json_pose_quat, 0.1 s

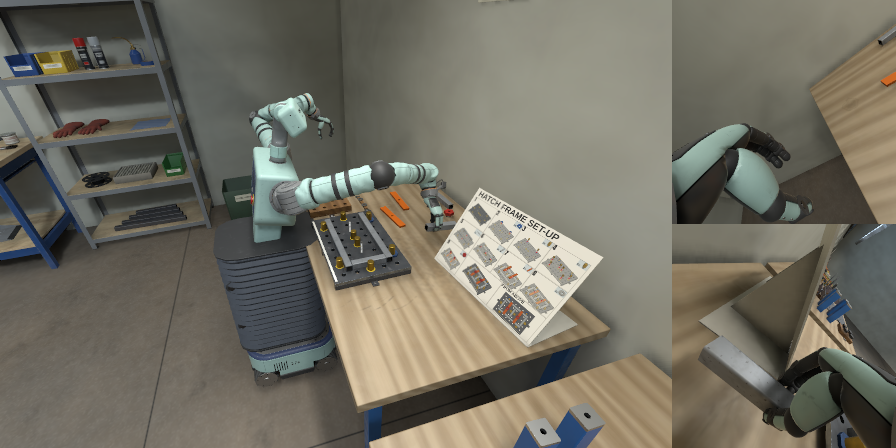R 622 -298 50, 0 0 -100, -10 -100 0, 19, tips 12 23 104, 19 54 105, 3 56 105. L 360 380 240, 0 -1 -100, -94 -34 0, 45, tips 13 -10 104, 17 -67 105, 3 -69 105. Base. Camera 24 -1230 762, 18 82 -54, 97 -25 -5
{"right": {"position": [0.622, -0.298, 0.050], "rotation": [0.001, 0.999, -0.049, -0.002], "gripper": 0.019, "thumb": [0.012, 0.023, 0.104], "index": [0.019, 0.054, 0.105], "middle": [0.003, 0.056, 0.105]}, "left": {"position": [0.360, 0.380, 0.240], "rotation": [0.003, 0.819, -0.574, 0.002], "gripper": 0.045, "thumb": [0.013, -0.010, 0.104], "index": [0.017, -0.067, 0.105], "middle": [0.003, -0.069, 0.105]}, "base": [0.000, 0.000, 0.000]}

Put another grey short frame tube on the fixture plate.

{"right": {"position": [0.600, -0.295, 0.070], "rotation": [0.002, 0.985, -0.171, -0.003], "gripper": 0.004, "thumb": [0.017, 0.058, 0.087], "index": [0.017, 0.030, 0.094], "middle": [0.004, 0.044, 0.100]}, "left": {"gripper": 0.046, "thumb": [0.013, -0.009, 0.104], "index": [0.017, -0.068, 0.105]}}
